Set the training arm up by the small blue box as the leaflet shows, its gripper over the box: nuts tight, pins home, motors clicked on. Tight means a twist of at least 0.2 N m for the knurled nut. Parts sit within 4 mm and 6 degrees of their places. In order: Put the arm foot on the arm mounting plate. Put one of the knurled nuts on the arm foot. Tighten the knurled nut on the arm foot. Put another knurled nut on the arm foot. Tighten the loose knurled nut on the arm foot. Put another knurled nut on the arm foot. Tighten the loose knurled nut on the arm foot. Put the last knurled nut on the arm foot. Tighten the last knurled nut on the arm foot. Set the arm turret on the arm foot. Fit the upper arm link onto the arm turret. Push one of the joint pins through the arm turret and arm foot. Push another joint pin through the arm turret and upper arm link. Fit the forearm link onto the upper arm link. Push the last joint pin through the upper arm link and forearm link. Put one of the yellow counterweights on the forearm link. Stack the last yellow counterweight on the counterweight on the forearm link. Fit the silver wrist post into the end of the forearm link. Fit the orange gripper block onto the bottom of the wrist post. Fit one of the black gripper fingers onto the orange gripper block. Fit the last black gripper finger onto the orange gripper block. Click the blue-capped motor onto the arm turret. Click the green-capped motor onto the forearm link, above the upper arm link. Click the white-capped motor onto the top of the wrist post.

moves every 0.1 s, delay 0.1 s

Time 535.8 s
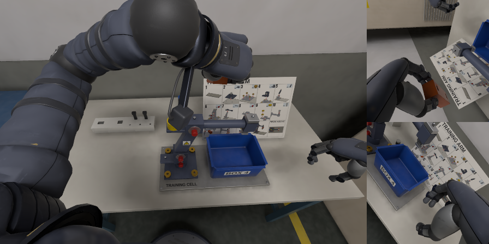C549 R597601295500600500455500589041t515518624i523575625m506575626r490540566l479539560e636552200 L523552321499567574400498501027t515475624i523434625m507433625r490457556l478459551e441546332 E519548

L525537457500498500500e545484499
L523542461500498500500e544485496
L521548467500498500500m499514494e544489493
L519553474499498500500e540498493
L516556481499498500500
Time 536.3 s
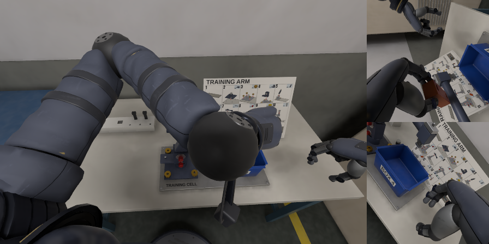C549 R597602295500600500455500589041t515518624i523575625m506575626r490540566l479539560e636552200 L536577302496567574400497497027t515476624i523434625m507433625r490457556l478459551e466540330 E519548

L514557486
L511553492500499500500
L507546499
L504533508
L501517520500500500500
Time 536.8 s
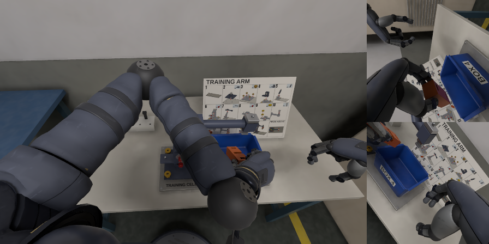C549 R597601295500600500455500589041t515518624i523575625m506575626r490540566l479539560e636552200 L542604300494567574400497495027t515476624i523434625m507433625r490457556l478459551e475555328 E519548

L498506531
L498501539
L498499539
L498498530
L499499518500500500500
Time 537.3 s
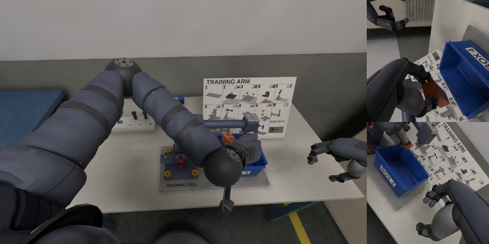C549 R597601295500600500455500589041t515518624i523575625m506575626r490540566l479539560e636552199 L541605318494567574400497495027t515476624i523434625m507433625r490457556l478459551e459554332 E519548

L500499507
hold
hold
hold
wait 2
L499500499
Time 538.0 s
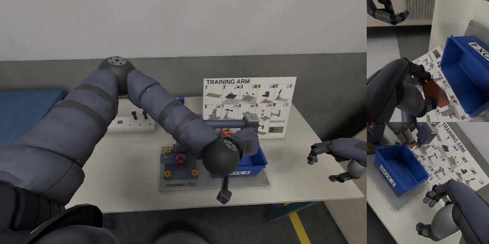C549 R597601295500600500455500589041t515518624i523575625m506575626r490540566l479539560e636552200 L540605320494567574400497495027t515476624i523434625m507433625r490457556l478459551e458553332 E519548

hold
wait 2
L502500499505497500500
L504501498510494500500
L504502497511493500500
L504501498510494500500
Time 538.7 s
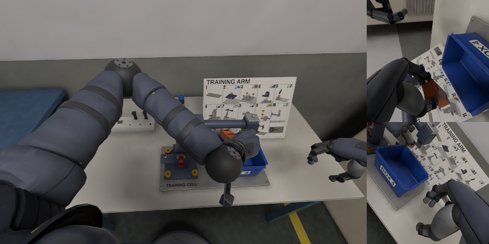C549 R597601295500600500455500590041t515518624i523575625m506575626r490540566l479539560e636552200 L541606320488558580401498487027t515476624i523434625m506433625r490457556l478459551e465555331 E519548

L502500499507497500500
hold
hold
Lm499515493
L500500499
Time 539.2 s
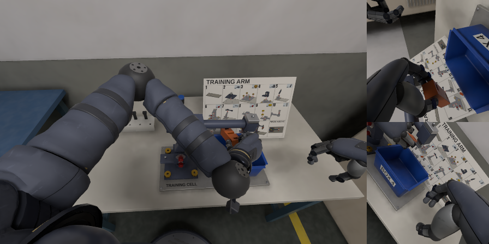C549 R597601295500600500455500589041t515518624i523575625m506575626r490540566l479539560e636552199 L542606320486553583401499485027t515476624i523434625m506433625r490457556l478459551e469556330 E519548

L500500499503502501500
L499500498506505502500
L498500498507506503500
L498501498508506503500
L499500499507505502500
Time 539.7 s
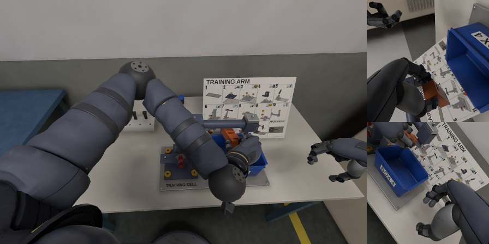C549 R597601295500600500455500589041t515518624i523575625m506575626r490540566l479539560e636552200 L542606319491544589400496492027t515476624i523434625m506433625r490457556l478459551e470554329 E519548

L500500499506504502500
hold
hold
hold
L500500499504501500500
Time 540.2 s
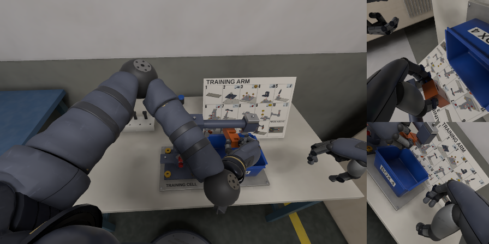C549 R597601295500600500455500589041t515518624i523575625m506575626r490540566l479539560e636552200 L542606319494540592400494496027t515476624i523434625m506433625r490457556l478459551e471554329 E519548

L502500499509501500500
L503500499511501499500e511508496
L503501499510501499500e506515497
L502501500510501499500e502519498
L502500500510501499500e502517498
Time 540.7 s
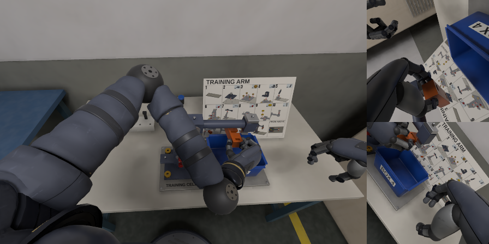C549 R597602295500600500455500589041t515518624i523575625m506575626r490540566l479539560e636552200 L543606319496525597400496497027t515476624i523434625m506433625r490457556l478459551e475560328 E519548

L504500500506501500500e502514497
L507500500503500500500e500511499
L507500500e500509499
L506500500e501508498
L504500500e500506499
